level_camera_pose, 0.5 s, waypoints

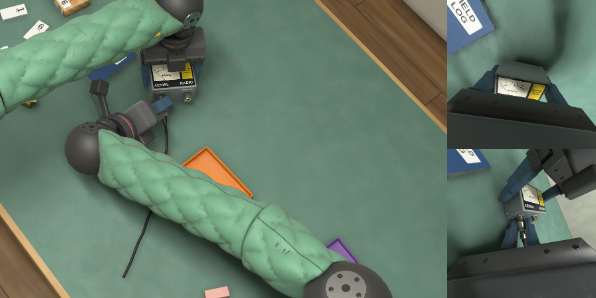R 36 1155 643, 55 47 69, 58 -81 9, 17. L 52 1156 709, 1 100 -7, 98 0 17, 85. Camera 1184, 12 89 43, 99 -13 0
R509789411555547569558419509017 L513789427501600493598500517085

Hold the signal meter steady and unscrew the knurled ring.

R509789411542562567575435513028 L513789427501600493599500517075
